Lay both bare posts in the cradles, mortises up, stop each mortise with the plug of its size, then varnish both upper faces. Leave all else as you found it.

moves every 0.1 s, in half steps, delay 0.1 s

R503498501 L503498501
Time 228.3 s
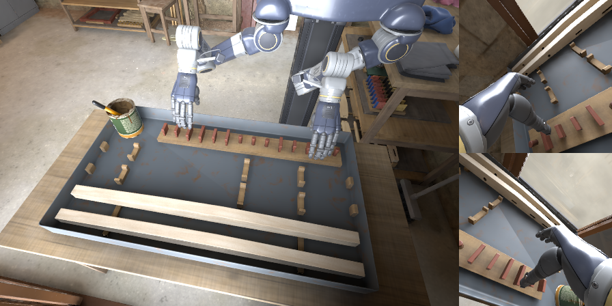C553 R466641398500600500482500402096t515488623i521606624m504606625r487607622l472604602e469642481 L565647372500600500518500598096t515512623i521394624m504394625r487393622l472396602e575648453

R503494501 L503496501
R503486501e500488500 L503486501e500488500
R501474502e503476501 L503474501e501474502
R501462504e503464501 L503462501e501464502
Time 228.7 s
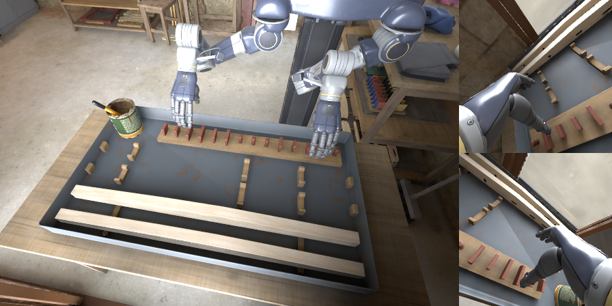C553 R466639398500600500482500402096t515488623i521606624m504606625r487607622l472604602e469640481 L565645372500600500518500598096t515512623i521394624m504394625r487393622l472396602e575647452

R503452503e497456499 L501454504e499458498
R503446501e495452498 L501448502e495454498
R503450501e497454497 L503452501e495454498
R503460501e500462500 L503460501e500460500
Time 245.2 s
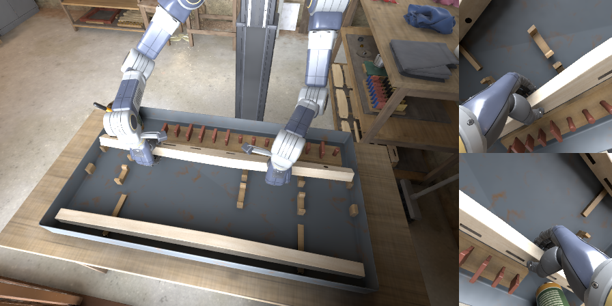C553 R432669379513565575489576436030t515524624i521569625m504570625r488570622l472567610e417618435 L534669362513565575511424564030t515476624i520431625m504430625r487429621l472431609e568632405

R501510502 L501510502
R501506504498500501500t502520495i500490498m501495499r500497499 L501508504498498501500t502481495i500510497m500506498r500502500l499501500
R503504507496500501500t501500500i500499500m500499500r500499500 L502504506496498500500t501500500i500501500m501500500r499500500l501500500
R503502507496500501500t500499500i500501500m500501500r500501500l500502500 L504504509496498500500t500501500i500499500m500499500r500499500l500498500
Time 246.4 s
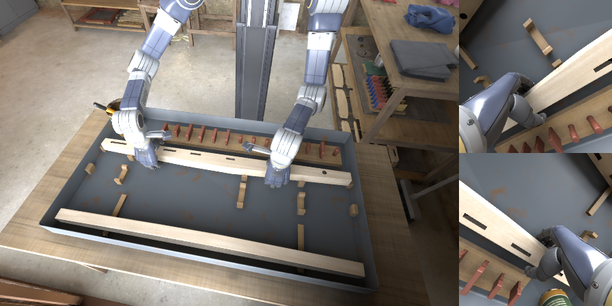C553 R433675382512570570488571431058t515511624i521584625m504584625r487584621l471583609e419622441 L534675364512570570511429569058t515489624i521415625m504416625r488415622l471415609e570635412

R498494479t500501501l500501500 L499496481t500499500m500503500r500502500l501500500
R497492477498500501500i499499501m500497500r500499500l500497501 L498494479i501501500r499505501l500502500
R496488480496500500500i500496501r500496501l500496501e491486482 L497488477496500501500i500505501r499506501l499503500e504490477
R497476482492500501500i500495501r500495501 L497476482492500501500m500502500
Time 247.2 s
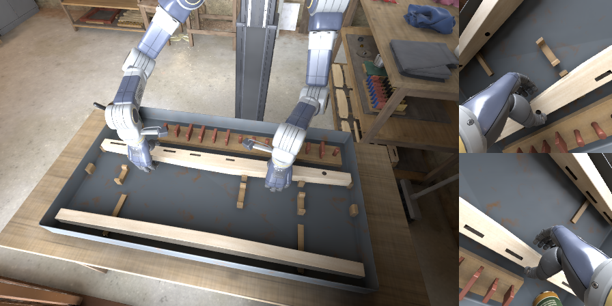C553 R431666374510578562487563423056t515511625i521582625m504582625r487583622l473585609e416619439 L533667356510578562513437577056t515489624i521418625m504418625r487417622l472415609e570634408

R499446481462500507500 L498446479462500507500
R492458454458500508500t500504500e499502518 L494458453458500508500t500499500i500501500m500501500
R489470425455500507500m500499500e499500503 L489470425455500507500t500492499i500504500m500502500
R486482400453500506500t501509499i500495500m500498500e504502488 L485484398453500506500t500499500i500501500
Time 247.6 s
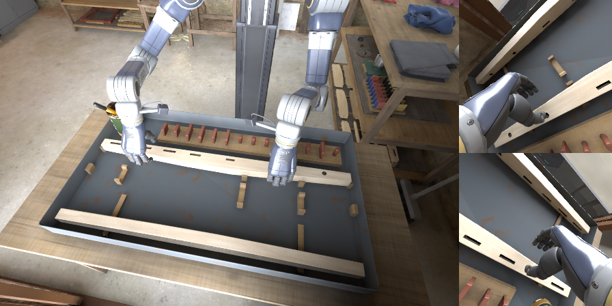C553 R430655368505593536484536408048t515514625i521578625m504577625r487579622l473581609e416621446 L532655350506593536516463592048t515485624i521422625m504421625r487422622l472419609e571635412

R481496383451500507500t500502500i500498500m500499500e511504478 L482498382452500509500t500494500i500504500m500503500
R479510375452500509500i500501500m500501500e514504471 L479510375452500509500t500502500i500499500m500501500
R481524372454500508500t500497500m500501500e517502463 L480522370454500508500t500502500i500499500
R481532378457500506500t500498500e520500458 L480532376457500506500m500499500
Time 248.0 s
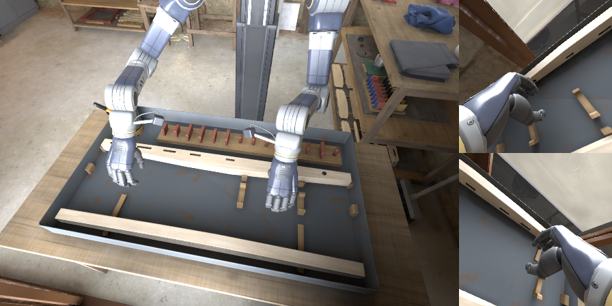C553 R426654341500600501483501401043t515518624i521576625m504576625r487578622l473580609e418622442 L528655324500600501517499599042t515481624i521424625m504423625r487422622l472420609e571634409

R484536390464502506500e520498453 L483536388464500506500
R486532413472502505500 L486534413472500505500
R490524439480500504500 L491524441480500504500
R495514467488500503500 L494514470486500503500
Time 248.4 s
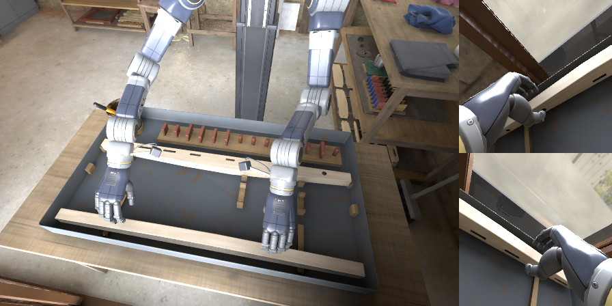C553 R421661316496597475483475405046t515517624i521577625m504577625r487578622l473580609e421621432 L523662298496597475516525595045t515483624i521423625m504423625r487422622l472420609e570631403

R498506490 L500506489
R500500500
R501498502498500501500
hold
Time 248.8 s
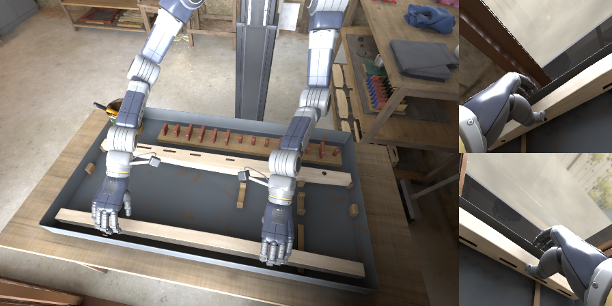C553 R420663311495595470484470406046t515516624i521577625m504577625r487578622l473580609e422620430 L523664293495595470516531594046t515483624i521423625m504423625r487422622l472420609e569630401

hold
hold
R501504502 L501504502
R501510502 L499508503
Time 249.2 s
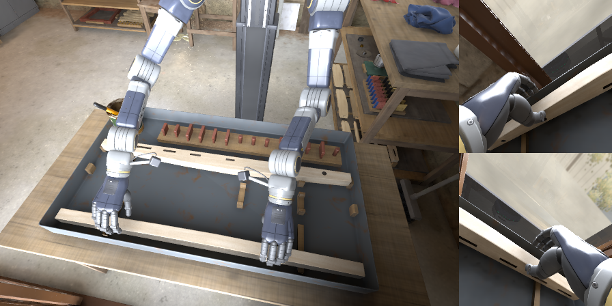C553 R420663311495595469484469406046t515516624i521577625m504577625r487578622l473580609e422620430 L523664293495595470516531594046t515483624i521423625m504423625r487422622l472420609e569630401

R501518502 L499518503
R499526503t500504500i500496500m500496500r500496500l499494500 L501524502t500496500i500504500m500504500r500505500l500506500
R501530502t500505500i500495500m500495500r500495500 L501528502t500495500i500505500m500505500
R501528502t500505500i500495500m500495500r500495500l500494500 L501526502i500505500m500505500r500506500l500507500
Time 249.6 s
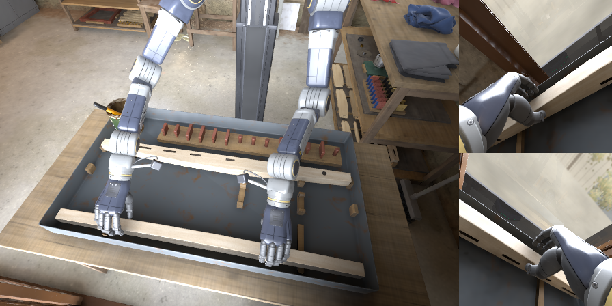C553 R420669311495595470484469406042t515518624i521575625m504575625r487576622l472577609e423621430 L522669293495595470516531594042t515482624i521425625m504425625r487425622l472423609e569631402

R501520502t500504500i500495500m500495500r500495500l500494500 L503518501t500496500i500505500m500505500r500506500l500506500
R501510502t500504500i500495500m500495500r500495500l500494500 L503510501t500496500i500505500m500505500r500506500l500506500
R501504502t500499500i500494500m501500500r500498500l500495500 L501506502t500501500i500505500m500505500r500500499l500505500
R501502504t501513497i500494498m500497499r500498499 Lt501493498i500503499m500501499r501503499l500502500
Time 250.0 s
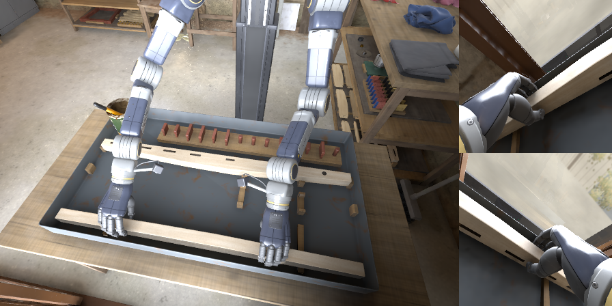C553 R420672311495595469484469406034t515521625i521570626m504571626r487571622l472570609e425622429 L522672293495595470516531594034t515479624i521430626m504430626r487429622l473431609e568631402

Rt502528491i500487496m500494497r500496499 Lt502478494i500509497m500504498r501504499
Rt504538486i499482494m500490497r500495499 L501500502t504464488i500516495m500507497
R503492501i499481494 L501492502t504463487i499518495m500509497r500505499l500501500
R503484501i499479494m501488497r501494498l500498500 L501484502i499519495m500511497r500506498l500503500
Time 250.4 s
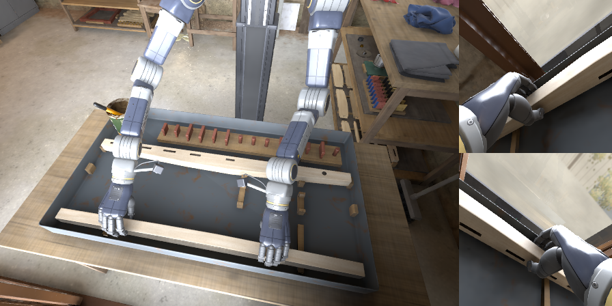C553 R420673311495595470484469406031t515524624i521570625m504571625r487572622l473568609e425622429 L522673293495595470516530594031t515476624i521431625m504430625r488429622l473431609e568631402

R501470502t504536486 L501470504t504464486i499520494
R501456508 L503456507
R504454520504502499500t504537485i500481494m500490497r500496499 L505454517504500500500t504463485
R506460530512502497500e483490505 L505458528513500499500
